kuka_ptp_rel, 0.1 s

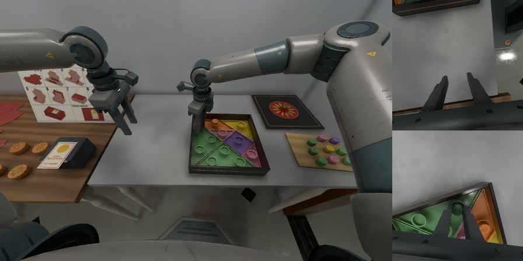R joints 105 13 -108 101 -78 73 20, 553 15 832, 0 0 -100, 90 -43 0, 26. L joints 117 57 -104 130 -73 88 -18, 451 276 931, 0 0 -100, -100 -3 0, 49. Torso joints 567. Base. Camera 133 7 1289, 66 5 -75, 7 -100 0

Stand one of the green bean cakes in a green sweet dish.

R: GRIP(25.7)
